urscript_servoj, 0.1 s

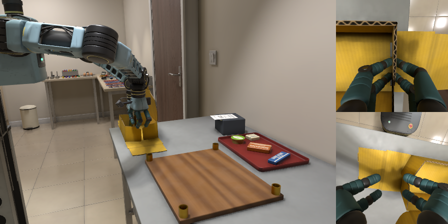R joints 84 32 -109 92 86 -64 -37, 466 -106 87, -1 9 -100, -14 99 9, 39, tips 19 -27 112, 19 28 113, -19 28 113, -19 -28 114. L joints 81 29 -118 74 92 -59 -47, 501 183 19, -4 1 -100, 6 100 1, 0, tips 18 9 129, 19 -5 129, -19 -5 131, -19 7 131. Torso joints 769. Base. Camera 236 -1130 401, 32 92 -24, 94 -34 -4
servoj([1.4619, 0.5657, -1.8967, 1.6132, 1.5092, -1.1210, -0.6467]) # right
rq_move(167) # right
set_thumb([0.019, -0.027, 0.112]) # right
set_index([0.019, 0.028, 0.113]) # right
set_middle([-0.019, 0.028, 0.113]) # right
set_ring([-0.019, -0.028, 0.114]) # right
servoj([1.4123, 0.5106, -2.0585, 1.2983, 1.6097, -1.0218, -0.8235]) # left
rq_move(255) # left
set_thumb([0.018, 0.009, 0.129]) # left
set_index([0.019, -0.005, 0.129]) # left
set_middle([-0.019, -0.005, 0.131]) # left
set_ring([-0.019, 0.007, 0.131]) # left
set_torso([0.769])
set_base([0.000, 0.000, 0.0000])

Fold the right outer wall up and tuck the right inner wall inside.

servoj([1.4440, 0.6587, -1.9298, 1.5825, 1.5058, -1.0718, -0.5727]) # right
rq_move(163) # right
set_thumb([0.019, -0.028, 0.112]) # right
set_index([0.019, 0.029, 0.113]) # right
set_middle([-0.019, 0.028, 0.112]) # right
set_ring([-0.019, -0.028, 0.113]) # right
servoj([1.3709, 0.4584, -2.0346, 1.1739, 1.6885, -1.0823, -0.9209]) # left
set_thumb([0.018, -0.006, 0.123]) # left
set_index([0.019, 0.017, 0.117]) # left
set_middle([-0.019, 0.020, 0.116]) # left
set_ring([-0.019, -0.018, 0.116]) # left
set_torso([0.765])
